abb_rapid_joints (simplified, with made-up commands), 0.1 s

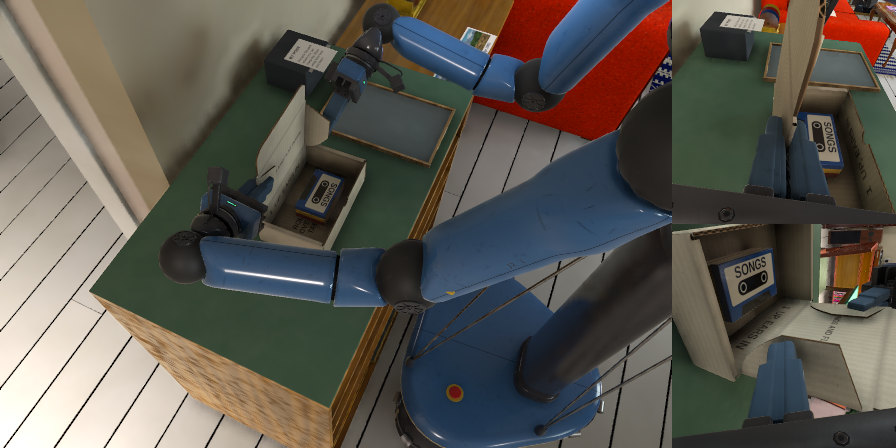R joints 4 8 95 60 -88 4, 529 -50 129, 19 86 -48, -9 50 86, 0. L joints 14 28 66 68 -108 82, 573 137 154, -6 -93 -37, -99 10 -8, 7. Torso joints 744. Base. Camera 261 594 903, 19 -49 -85, -93 -36 0
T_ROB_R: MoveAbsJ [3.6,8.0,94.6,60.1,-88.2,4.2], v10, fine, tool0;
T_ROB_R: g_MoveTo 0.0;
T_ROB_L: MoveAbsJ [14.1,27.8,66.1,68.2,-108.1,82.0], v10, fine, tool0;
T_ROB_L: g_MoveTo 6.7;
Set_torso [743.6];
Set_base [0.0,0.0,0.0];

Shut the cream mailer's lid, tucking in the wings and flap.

T_ROB_R: MoveAbsJ [3.8,6.0,96.0,60.3,-88.2,3.4], v80, fine, tool0;
T_ROB_R: g_MoveTo 0.1;
T_ROB_L: MoveAbsJ [15.4,20.2,77.1,68.9,-104.6,72.2], v500, fine, tool0;
T_ROB_L: g_MoveTo 0.0;
Set_base [0.0,-0.1,0.0];
